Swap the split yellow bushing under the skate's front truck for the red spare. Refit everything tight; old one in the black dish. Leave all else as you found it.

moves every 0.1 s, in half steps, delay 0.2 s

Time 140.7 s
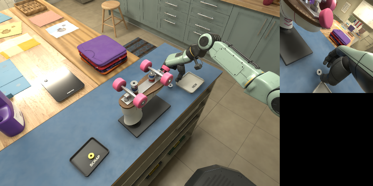C550 R535664411500600499409500541035t519529649i531583650m508583650r487549580e605603328

R502500499
hold
R500500500
hold
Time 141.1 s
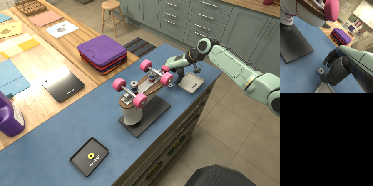C550 R535667411500600500409500541035t519529649i530583650m508583650r487549580e605603327

hold
R497516497
R496532495
R496536498
R497532500t500502500i500497500m500498500
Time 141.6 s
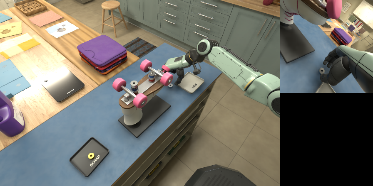C550 R535670410500600500409500541035t519529649i530583650m508583650r487549580e605603327

R500520500t500505500i500494500m500494500
R502508499i500494500
R502502499t500505500i500494500m500494500
Rt500504500i500494500m500494500
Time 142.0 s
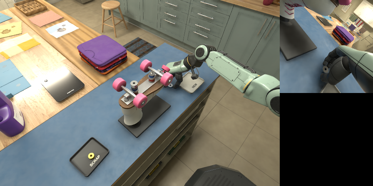C550 R534675411500600500409500541026t519533649i531578650m508579650r487549580e604603328

Rt500504500i500494500m500494500
Rt500499500i500498500m500494500
Rt501503499i500497499m500498499
Rt501509498i499496498m500497498r500500497
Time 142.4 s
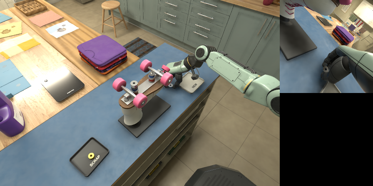C550 R534675410500600500409500541019t519535649i531573651m508573651r487549580e604603328

Rt501514496i499495498m500497497r500500496
Rt501510498i499496499
Rt501510498i499495499r500500496
Rm500495499
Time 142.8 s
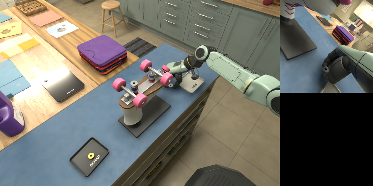C550 R534675410500600500409500541017t520537648i531573650m508573650r487549577e604603328

R500496500i499494498r500500497
R500482500r500501497
R500462500t501510497m499495498r500501497
R500438500t501511497r500501497
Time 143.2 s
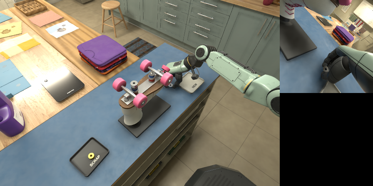C550 R534674410500600500409500541017t519536649i531573650m508573650r487549573e604603328

R500418500r500501497
R500404500t501512497i499494498m500495498r500501497
R498396501t501513496i499493498m500494497r500501498
R498392501499496498500r500501499
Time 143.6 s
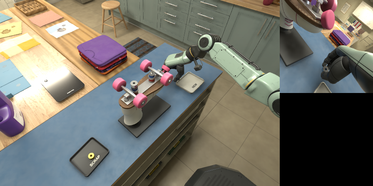C550 R535657410500600501409499541017t519536649i531573650m508573650r487550569e605604327

R498392501499492498500t501513497
R500394500499488498500
R498394501497482500500
R498394501497472500500
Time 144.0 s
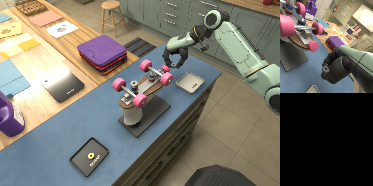C550 R534636410500600501407500537017t520537648i531572650m508573650r487551568e604603329

R498396501500466500500
R490408488500466500500
R476426471499464498500
R458452447499462498500
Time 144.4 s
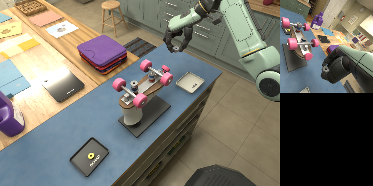C550 R533611409499600501401499514017t519537649i531572650m508572650r487551568e598596343

R442474428497464500500
R435484419497464500500
R434484417497464500500
R434486417500464500500
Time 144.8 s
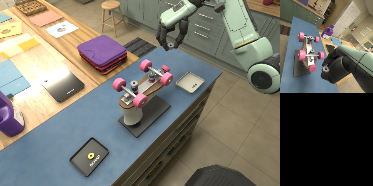C550 R524604397500600500401500489017t519537649i531572650m508572650r487551568e592594345

R436488420498464501500
R450504435498466501500
R464522454498470501500
R481534477498476501500
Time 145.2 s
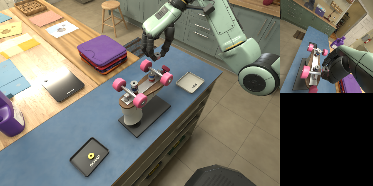C550 R509602378500600501409501459017t519537649i531572650m508572650r487551568e582592341

R495536494498484501500
R501524502
R501508502500498500500
hold
